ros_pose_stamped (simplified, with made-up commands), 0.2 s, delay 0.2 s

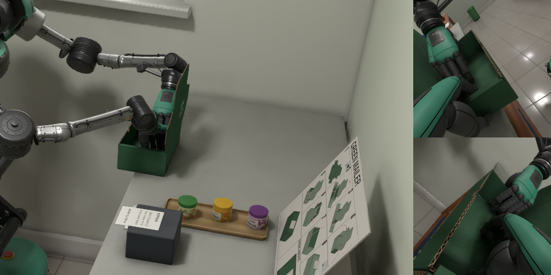R 585 -35 17, 19 1 -98, 4 100 2, 69, tips 14 5 124, 20 90 125, 4 89 125, -13 90 122, -28 90 109. L 576 109 22, -1 -1 -100, 2 100 -1, 8, tips 15 -37 123, 21 -60 125, 4 -60 125, -12 -61 120, -28 -63 109. Base. Camera 842 -1755 975, -6 89 -45, 99 12 11
right_pose: {position: {x: 0.5853, y: -0.0348, z: 0.0174}, orientation: {x: 0.021, y: 0.995, z: 0.006, w: 0.095}}
right_gripper: {position: 0.0689}
right_thumb: {thumb_x: 0.0140, thumb_y: 0.0054, thumb_z: 0.1238}
right_index: {index_x: 0.0201, index_y: 0.0901, index_z: 0.1253}
right_middle: {middle_x: 0.0042, middle_y: 0.0885, middle_z: 0.1250}
right_ring: {ring_x: -0.0126, ring_y: 0.0897, ring_z: 0.1216}
right_little: {little_x: -0.0275, little_y: 0.0901, little_z: 0.1089}
left_pose: {position: {x: 0.5761, y: 0.1087, z: 0.0225}, orientation: {x: -0.012, y: -1.000, z: 0.005, w: 0.006}}
left_gripper: {position: 0.0078}
left_thumb: {thumb_x: 0.0153, thumb_y: -0.0370, thumb_z: 0.1227}
left_index: {index_x: 0.0207, index_y: -0.0595, index_z: 0.1246}
left_middle: {middle_x: 0.0036, middle_y: -0.0601, middle_z: 0.1245}
left_ring: {ring_x: -0.0121, ring_y: -0.0609, ring_z: 0.1203}
left_little: {little_x: -0.0276, little_y: -0.0628, little_z: 0.1086}
base: {forward: 0.0000, left: 0.0000, turn_left: 0.000}

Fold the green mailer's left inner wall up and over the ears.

right_pose: {position: {x: 0.5861, y: -0.0375, z: 0.0060}, orientation: {x: 0.022, y: 0.996, z: -0.002, w: 0.091}}
right_gripper: {position: 0.0691}
right_thumb: {thumb_x: 0.0154, thumb_y: 0.0045, thumb_z: 0.1239}
right_index: {index_x: 0.0207, index_y: 0.0892, index_z: 0.1256}
right_middle: {middle_x: 0.0041, middle_y: 0.0887, middle_z: 0.1250}
right_ring: {ring_x: -0.0126, ring_y: 0.0895, ring_z: 0.1215}
right_little: {little_x: -0.0275, little_y: 0.0906, little_z: 0.1088}
left_pose: {position: {x: 0.5771, y: 0.1079, z: 0.0422}, orientation: {x: -0.012, y: -1.000, z: 0.005, w: 0.007}}
left_gripper: {position: 0.0091}
left_thumb: {thumb_x: 0.0153, thumb_y: -0.0374, thumb_z: 0.1217}
left_index: {index_x: 0.0206, index_y: -0.0609, index_z: 0.1244}
left_middle: {middle_x: 0.0036, middle_y: -0.0621, middle_z: 0.1240}
left_ring: {ring_x: -0.0120, ring_y: -0.0623, ring_z: 0.1205}
left_little: {little_x: -0.0276, little_y: -0.0647, little_z: 0.1086}
base: {forward: 0.0000, left: 0.0001, turn_left: 0.000}
